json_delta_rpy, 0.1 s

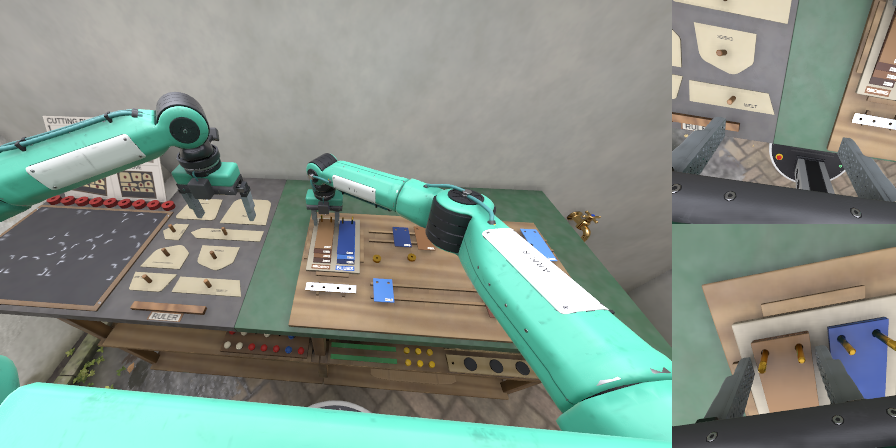R 700 83 864, 0 -1 -100, 0 -100 1, 60. L 509 286 1073, 0 0 -100, 0 -100 0, 110. Base. Camera 136 8 1450, 69 5 -72, 7 -100 0

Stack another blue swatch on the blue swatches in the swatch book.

{"right": {"position": {"x": 0.1, "y": -1.0, "z": 8.0}}}
